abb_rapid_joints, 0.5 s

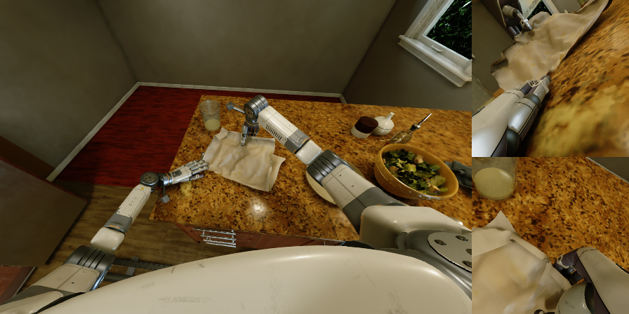R joints 50 20 -46 73 37 -87 59, 639 -133 1027, -29 27 -92, 86 -35 -37, 41, tips 15 19 125, 21 74 125, 4 74 125, -12 75 121, -28 76 109. L joints 20 25 -30 65 -82 48 95, 550 136 868, 17 -37 -91, -41 82 -41, 29, tips 56 -104 74, 26 -143 97, 4 -154 102, -18 -145 97, -40 -123 85. Torso joints 894. Base. Head -9 53. Camera 122 -12 1598, 59 -9 -80, -16 -99 0
T_ROB_R: MoveAbsJ [50.1,19.8,-45.7,72.8,36.7,-86.7,59.0], vmax, fine, tool0;
T_ROB_R: g_MoveTo 40.6;
T_ROB_R: Set_thumb [15.2,18.7,124.8];
T_ROB_R: Set_index [21.2,74.4,125.4];
T_ROB_R: Set_middle [4.1,74.4,125.4];
T_ROB_R: Set_ring [-12.1,74.5,121.2];
T_ROB_R: Set_little [-28.0,76.3,109.2];
T_ROB_L: MoveAbsJ [19.8,25.3,-29.9,64.8,-81.8,48.3,94.6], vmax, fine, tool0;
T_ROB_L: g_MoveTo 29.5;
T_ROB_L: Set_thumb [55.7,-104.1,74.1];
T_ROB_L: Set_index [26.4,-143.4,96.8];
T_ROB_L: Set_middle [4.4,-153.7,101.5];
T_ROB_L: Set_ring [-17.8,-144.8,97.4];
T_ROB_L: Set_little [-39.7,-122.9,85.0];
Set_torso [894.4];
Set_base [0.0,0.0,0.0];
Set_head [-9.1,53.1];

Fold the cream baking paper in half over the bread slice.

T_ROB_R: MoveAbsJ [50.3,19.5,-45.8,72.3,36.7,-86.5,58.8], vmax, fine, tool0;
T_ROB_R: g_MoveTo 40.9;
T_ROB_R: Set_thumb [15.4,18.4,124.5];
T_ROB_R: Set_index [20.9,74.9,125.4];
T_ROB_R: Set_middle [4.3,74.2,125.4];
T_ROB_R: Set_ring [-13.0,73.8,122.0];
T_ROB_R: Set_little [-28.0,76.5,109.2];
T_ROB_L: MoveAbsJ [20.2,25.4,-30.6,64.5,-82.7,48.2,95.5], vmax, fine, tool0;
T_ROB_L: g_MoveTo 26.9;
T_ROB_L: Set_thumb [55.8,-103.7,74.0];
T_ROB_L: Set_index [26.6,-142.1,98.6];
T_ROB_L: Set_middle [4.4,-148.8,106.8];
T_ROB_L: Set_ring [-17.8,-142.0,100.1];
T_ROB_L: Set_little [-39.5,-122.9,85.1];
Set_head [-9.2,53.1];
